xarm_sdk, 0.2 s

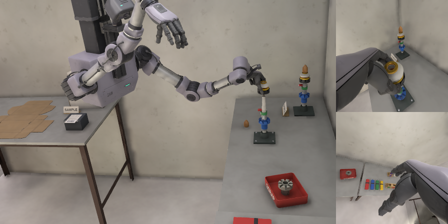R 607 -156 1542, 0 0 -100, 100 0 0, 96, tips 15 -12 123, 26 105 124, 5 106 125, -16 106 122, -40 102 103. L 565 582 1055, 38 12 -92, 30 -95 0, 57, tips 15 -10 124, 24 -81 125, 5 -82 125, -12 -42 56, -28 -39 52. Base. Camera 1480 -1123 1912, -62 65 -44, 76 64 -13
right.set_servo_cartesian([607.3, -156.0, 1541.7, 180.0, 0.0, 90.0])
right.set_gripper_position(850)
right.move_thumb(15.0, -12.0, 123.1)
right.move_index(25.9, 105.4, 124.4)
right.move_middle(5.0, 106.3, 125.3)
right.move_ring(-16.1, 106.2, 121.7)
right.move_little(-39.7, 102.0, 103.2)
left.set_servo_cartesian([564.9, 581.6, 1054.9, -180.0, -23.6, 17.3])
left.set_gripper_position(502)
left.move_thumb(14.8, -9.8, 124.5)
left.move_index(23.6, -81.2, 125.3)
left.move_middle(5.0, -81.9, 125.4)
left.move_ring(-11.7, -42.0, 56.1)
left.move_little(-27.6, -39.4, 51.7)
base.move(0.0, 0.0, 0.0)

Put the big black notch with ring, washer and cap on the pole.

right.set_servo_cartesian([607.4, -156.0, 1541.6, 180.0, 0.0, 90.0])
left.set_servo_cartesian([564.4, 582.4, 1049.9, -180.5, -23.8, 17.5])
left.set_gripper_position(370)
left.move_thumb(16.0, -26.0, 123.3)
left.move_index(22.7, -72.9, 124.4)
left.move_middle(5.0, -74.6, 124.2)
left.move_ring(-11.5, -41.3, 56.5)
left.move_little(-27.2, -38.8, 52.3)
